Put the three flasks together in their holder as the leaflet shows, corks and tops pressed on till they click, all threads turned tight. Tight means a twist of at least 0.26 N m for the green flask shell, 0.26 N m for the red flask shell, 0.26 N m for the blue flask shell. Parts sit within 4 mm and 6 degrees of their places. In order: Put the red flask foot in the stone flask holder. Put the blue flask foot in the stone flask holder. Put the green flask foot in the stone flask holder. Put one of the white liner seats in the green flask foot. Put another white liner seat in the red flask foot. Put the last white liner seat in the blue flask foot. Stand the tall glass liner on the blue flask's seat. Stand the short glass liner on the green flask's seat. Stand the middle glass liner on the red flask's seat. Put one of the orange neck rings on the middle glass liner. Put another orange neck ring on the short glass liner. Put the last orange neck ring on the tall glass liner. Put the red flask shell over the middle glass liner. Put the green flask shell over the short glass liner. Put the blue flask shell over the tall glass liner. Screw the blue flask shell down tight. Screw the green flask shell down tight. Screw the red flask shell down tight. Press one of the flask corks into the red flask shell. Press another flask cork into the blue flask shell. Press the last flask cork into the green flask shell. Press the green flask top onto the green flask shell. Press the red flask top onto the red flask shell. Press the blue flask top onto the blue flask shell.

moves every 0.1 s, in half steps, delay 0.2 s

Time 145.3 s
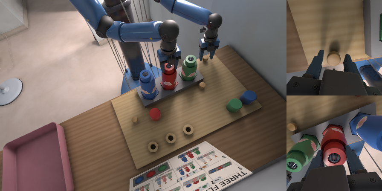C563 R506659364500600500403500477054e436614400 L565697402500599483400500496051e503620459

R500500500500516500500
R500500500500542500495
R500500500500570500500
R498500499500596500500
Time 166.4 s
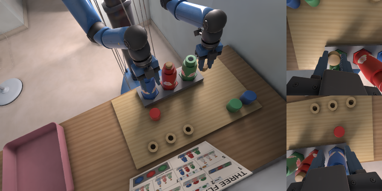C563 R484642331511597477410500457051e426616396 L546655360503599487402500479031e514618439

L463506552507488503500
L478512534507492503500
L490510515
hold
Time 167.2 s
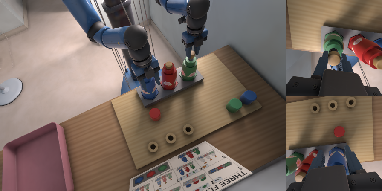C563 R484642331511597477410500457051e426616396 L535651375503600492406500467031e508620451

L500524500
L500526500
L500522500
L500516500
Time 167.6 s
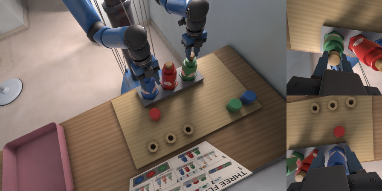C563 R484642331511597477410500457051e426616396 L535653375503600492406500467031e508620452

L500514500
L500518500
L500526500
L500532500
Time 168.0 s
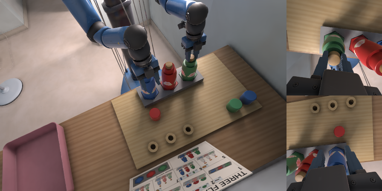C563 R484641331511597477410500457051e426616396 L535658375503600491406500467031e507620453

L500538500
L500540500
hold
hold
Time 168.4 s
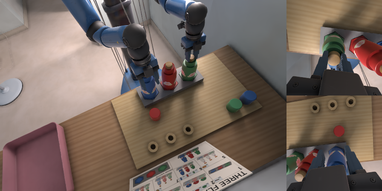C563 R484641332511597476410500457051e425616396 L535658375504599490406500467031e507620453

L499524502503500503500
L499512502
L499500502
L499490502
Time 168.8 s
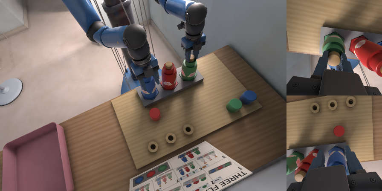C563 R484642332511597476410500457051e425617396 L535658375504599491406500467031e507620453

L499488502
hold
hold
hold
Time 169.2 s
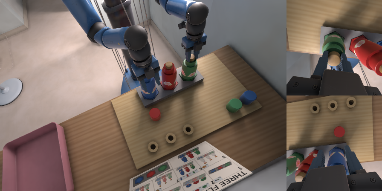C563 R485642331511597477410500457051e426617396 L535657375503600492406500467031e507621452

hold
hold
L500502500
L500506500502500501520
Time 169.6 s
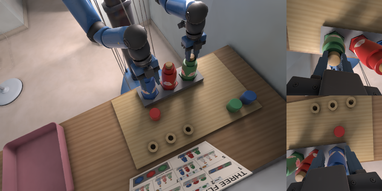C563 R484641331511597477410500457051e426616396 L535657375503600491406500467031e507620453

hold
L497500500
hold
L499498502
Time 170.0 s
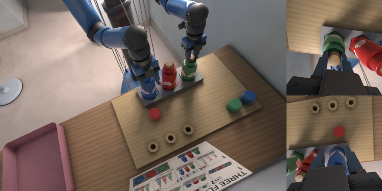C563 R484642331511597477410500457051e426616396 L535658375503600492406500467031e507620452

hold
hold
hold
hold
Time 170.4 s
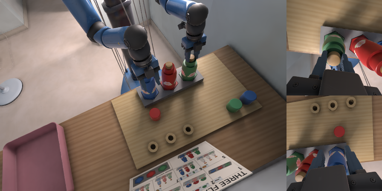C563 R484642331511597477410500457051e426616396 L535658375503600492406500467035e507620452

R500500500
L500498500
L500484500
L503470497498498499529
L515478481498490499500
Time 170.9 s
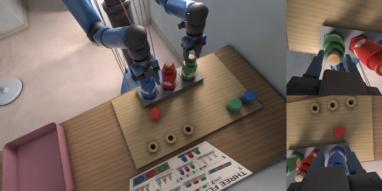C563 R484642331511597477410500457051e426616396 L535658375503600492406500467051e507620452

L532494464498484499500
L551508441497480497500
L566518422496478499500
L577522411493476497500
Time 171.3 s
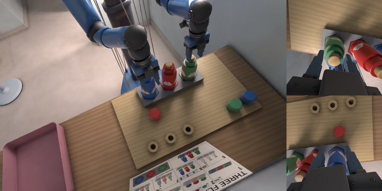C563 R484641331511597477410500457051e426616396 L538654371504600491408500460051e509620447

L581524406489474494500
L581528406488470490500
L580530408484468487500
L584530409481464482500
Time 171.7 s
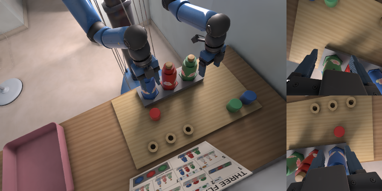C563 R484642331511597477410500457051e426616396 L554659352508599488417500444080e517616431

L587528411478460477500
L584524421477462474500
L576516435479468475500
L555508457485476480500
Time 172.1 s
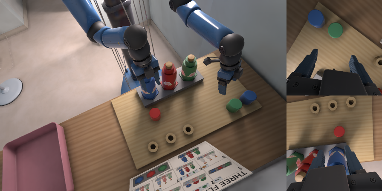C563 R484642331511597477410500457051e426616396 L570664335521596481432501427080e525609417

L532504477490486484500
L513500490495494491500
hold
hold
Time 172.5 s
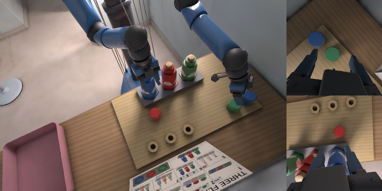C563 R484642331511597477410500457051e426616396 L585668322542587476450500413080e528603408

hold
hold
hold
R500504500 L500504500
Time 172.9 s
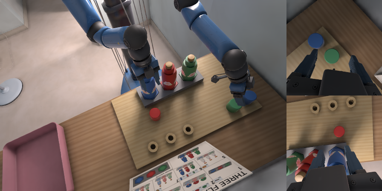C563 R484642331511597477410500457051e426616396 L586668322544587476451500413080e528603408

R500516500e500518500 L500518500e500518500
R499534502e500536500 L500534500e500536500
R500546500e499544502 L499546502e500544500
R500550500e497542503 L500550500e501540498
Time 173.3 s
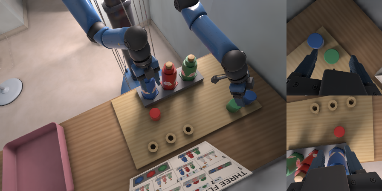C563 R484643331511597477410500457051e425618396 L586670322544587476451500413080e528604408

R500546500e497542503 L500548500e501538498
R500540500e500540500 L500538500e500540500
R500530500e503540497 L500528500e499542502
R499516502e503530497 L500516500e499534502
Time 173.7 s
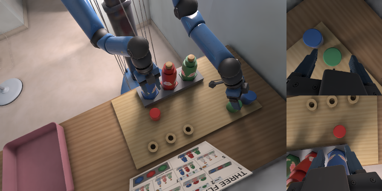C563 R484654331511597477410500457051e425627397 L586680322543587476451500413080e528613408

hold
hold
L499500502
hold
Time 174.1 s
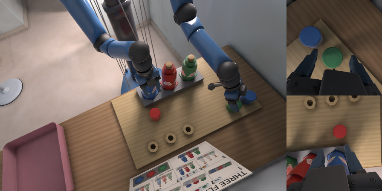C563 R484658331511597477410500457051e426634396 L586685322544587476451500413080e528620408

R500500500
L500508500
L503520500
L503532503
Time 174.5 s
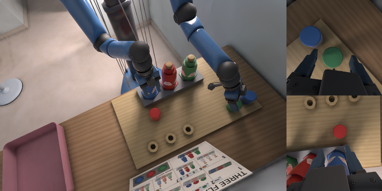C563 R484658331511597477410500457051e426633396 L586684322544587476451500413080e528619408

L502538501
L500538500
L500534500
L499530502
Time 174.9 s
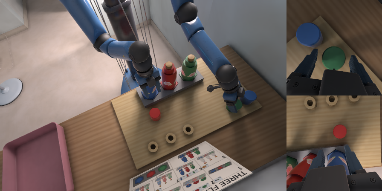C563 R484658331511597477410500457051e426633396 L586691322543587476451500413080e529618406

L500520500
L500512500
hold
hold
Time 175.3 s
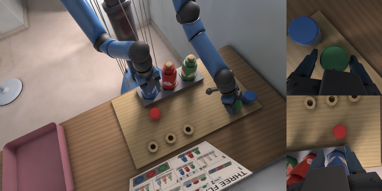C563 R484658331511597477410500457051e426633396 L586697322544587476451500413080e530615403

hold
L499498502499500502468
hold
hold
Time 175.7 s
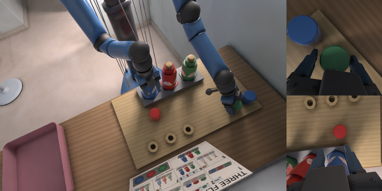C563 R484658331511597477410500457051e426633396 L586698322543587476451500413080e530615403

L500500500
hold
hold
R500500500500500500529
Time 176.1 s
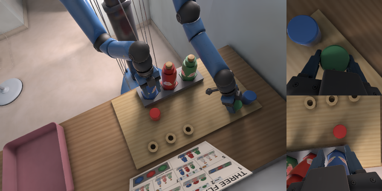C563 R484658331511597477410500457051e426633396 L586698322543587475451499413063e530615403

R493502492498494499500 L499492502
R482508481497488497500 L496482502
R472522462495480496500 L484470510
R463540444491474495500 L468458520
R472554442488472493500 L451446532501502498500
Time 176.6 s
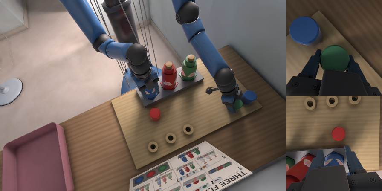C563 R482660328514596476413500451060e424634396 L585695322543587475451499413063e529617405

R491564451486468489500 L439434541501504498500
R515570471484466487500 L431424550500504500500
R535572492484466485500 L428416557500504500500
R533560504486472486500 L428412560500506500500
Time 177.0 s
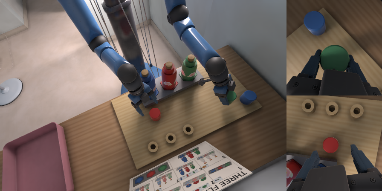C563 R478670317524593473424501435080e419635397 L576685329543587475449500414063e521627418

R519540508489482488500 L428410563500508500500
R511520506493490492500 L433410567503510500500
L435414571503510500500
L436422579500514500500
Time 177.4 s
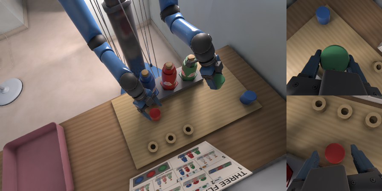C563 R484684317539587470439500421080e416636400 L558663343541586472444499417063e513633432

L438434589500518500500
L440458593502520501500
L443484590502520501500
L453502570501518498500
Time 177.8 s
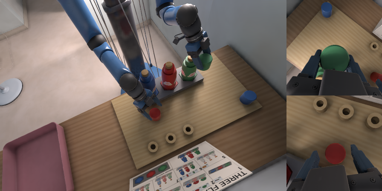C563 R484684317540587470440500420080e416636401 L546648359539586468436499423063e508637446

L466512545501514498500
L482512522502508501500
hold
hold
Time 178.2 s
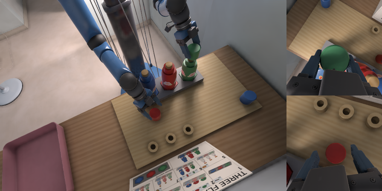C563 R484684317540587470440500420080e416636401 L535648375534587463426500432063e505637464

hold
R500512500 L499512502
R499526502 L500526503
R499536502 L500536503
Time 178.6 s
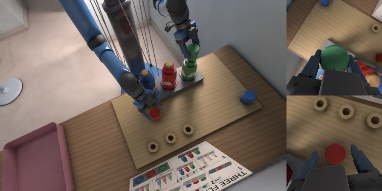C563 R484685317540587470440500420080e416636401 L535648375533587463426500433063e504637465

R500538500 L500540500
R500538500 L500540500
R500536500 L500536500
R500528500 L500528500
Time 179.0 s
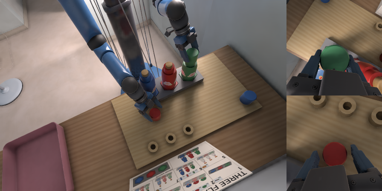C563 R484691317540587470440500420080e416636401 L535655375533587463426500433063e504637469

R500518500 L500520500
R499508502 L500516500
L501516498
L503522497
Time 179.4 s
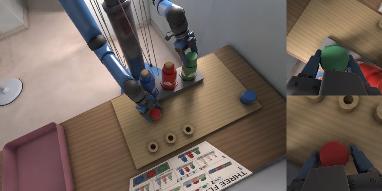C563 R484698317540587470440500420080e416635400 L535662375533587463426500433063e503636471

L505530497
R503502497 L505532497
L505534497
L505534497506502502500
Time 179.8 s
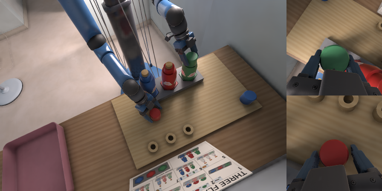C563 R483698317540586470440500420080e416635400 L535662375535585461426499432063e503636472

hold
L503522500
L502512501
L502500501
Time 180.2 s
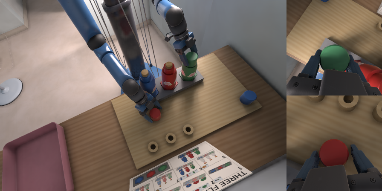C563 R483698317540586470440500420080e416635400 L535662375535585461426500433062e503636472

L499490502
hold
L499490502
hold
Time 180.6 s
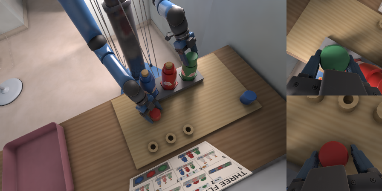C563 R484698317540587470440500420080e416636400 L535662375533587463426500433062e503636472

hold
hold
hold
R500500500500500500468 L500502500
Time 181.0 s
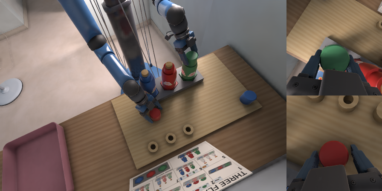C563 R484698317540587470440500420080e416636400 L535661375533587463426500433062e503636472

L500506500501500498518
L500506503
hold
L500500503500500500500
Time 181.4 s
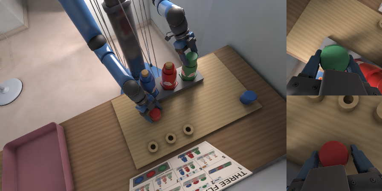C563 R484698317540587470440500420080e416636400 L535662375533587463426500433062e503636472

hold
L500500500
R500498500 L500496500
R500484497 L500482500
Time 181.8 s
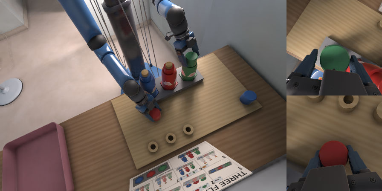C563 R484698317540587470440500420062e416635400 L535662375533587463426500433080e503636472

R501464496500498500500 L500466500
R505440491 L500452500
R508418486 L501446498
R515398491 L513458484500502500500
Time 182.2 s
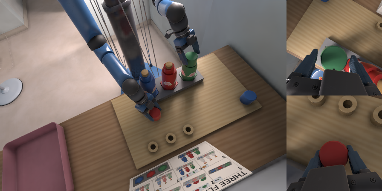C563 R484693316540587470441500420062e416635400 L535657375533587463426500433080e503636470

R520388501 L528476469500506500491
R526386516500498500500 L549492449500510500500
R530390532 L567504433500512500500
R537398550 L580516426500514500500
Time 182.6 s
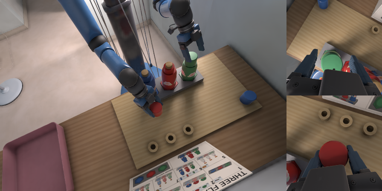C563 R488670315540587470441500420062e419635397 L540649370532587462424500435080e504637463

R538408564 L587526427500516500500
R540422581 L591536432498516499500
R540436594500498500500 L592544438498516499500
R539454604 L591554445498518499500
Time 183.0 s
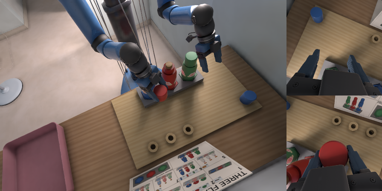C563 R495648327540586470441500419062e423634397 L558654354527587459417500444071e510636446

R539470608 L591560450498518499500
R534490604 L592562456500516500500
R527506591503498500500 L592564459500516500500
R518514566 L591564460498516499500
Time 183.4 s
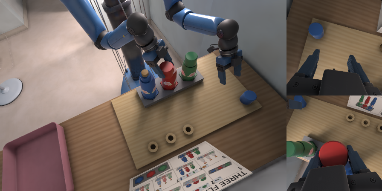C563 R503639350541586470441499419062e425634402 L578666342522587455410500456071e520633435

R510514542500498500500 L587562465498516499500
R505510519 L575552471500512500500
L560538477500510500500
L538526485498508499500
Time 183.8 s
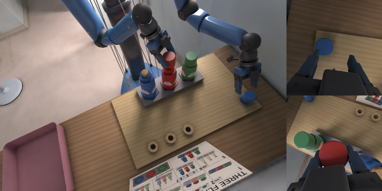C563 R507641362541587471442500418062e423635407 L595678335517587453406500466071e534626424

L520516491500506497500
L508506496501504498500
hold
hold
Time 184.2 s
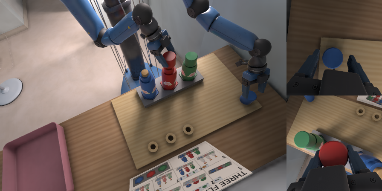C563 R507642363541587471442500418062e423636408 L605685331514587452404500472071e543619417

hold
hold
hold
R499512502 L500512500
R497524503 L499526502
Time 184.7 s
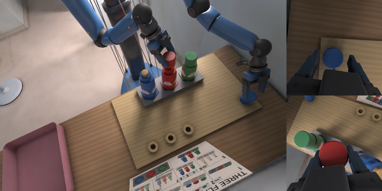C563 R507642363541587471442500418062e423636408 L605684331514587452404500472071e544618417

R497534503 L499534502
R499538502501500498500 L500538500
R500540500 L500538500
R500534500 L500534500
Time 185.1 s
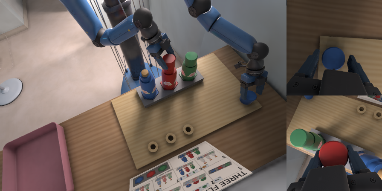C563 R507648363541587471442500418062e420636409 L605690331514587452404500472071e544617416

R500526500 L499528502
R500520500 L500518500
R501516498 L499508502
R501516498
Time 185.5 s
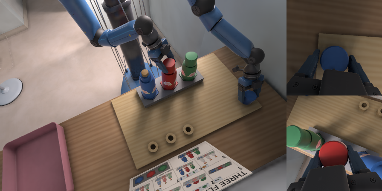C563 R507654363541587472442501418062e416637410 L605697331514587452404500472071e547614413

R501522498 L500500500
R503528497
R504532495
R504534495
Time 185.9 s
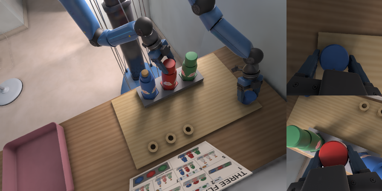C563 R507656363543585470442500418062e416637411 L605698332514587452404500472071e548613412

hold
R503532497
R500524497
R498514499
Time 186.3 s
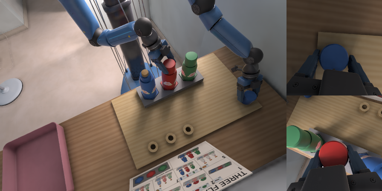C563 R507656363544585470443500418062e415637411 L605698332514587452404500472071e548613412

R497502500
R497492500
R498490499
R500490500
